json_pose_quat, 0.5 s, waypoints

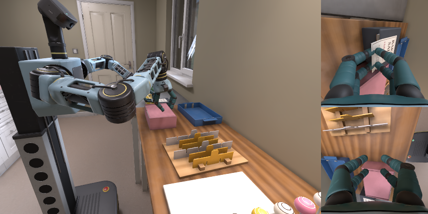R 510 -178 171, 21 -2 -98, -98 6 -21, 28, tips 19 -22 131, 19 22 131, -19 22 131, -19 -22 131. L 536 202 84, 68 -6 -73, 73 -6 69, 0, tips 19 8 131, 19 -7 130, -19 -6 130, -19 8 130. Base. Camera 291 -813 420, 27 90 -35, 96 -28 1
{"right": {"position": [0.510, -0.178, 0.171], "rotation": [0.070, -0.679, 0.726, -0.077], "gripper": 0.028, "thumb": [0.019, -0.022, 0.131], "index": [0.019, 0.022, 0.131], "middle": [-0.019, 0.022, 0.131], "ring": [-0.019, -0.022, 0.131]}, "left": {"position": [0.536, 0.202, 0.084], "rotation": [0.272, 0.683, 0.631, 0.249], "gripper": 0.000, "thumb": [0.019, 0.008, 0.131], "index": [0.019, -0.007, 0.130], "middle": [-0.019, -0.006, 0.130], "ring": [-0.019, 0.008, 0.130]}, "base": [0.000, 0.000, 0.000]}

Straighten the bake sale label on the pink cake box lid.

{"right": {"position": [0.511, -0.178, 0.171], "index": [0.019, 0.021, 0.132], "ring": [-0.019, -0.023, 0.131]}, "left": {"position": [0.538, 0.202, 0.095], "rotation": [0.270, 0.683, 0.633, 0.246], "gripper": 0.001, "thumb": [0.019, -0.006, 0.125], "index": [0.019, 0.006, 0.123], "middle": [-0.019, 0.010, 0.122], "ring": [-0.019, -0.009, 0.121]}}
